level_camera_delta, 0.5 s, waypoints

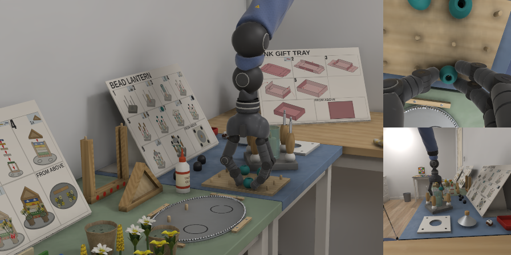R 137 506 1578, 0 100 0, 93 -1 -37, 22, tips 0 -23 176, 15 21 178, -15 21 178. Base. Camera 538, 0 23 97, 100 2 0

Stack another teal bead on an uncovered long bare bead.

R500500500500500500482t500510497i500494498m500492497 B500500500
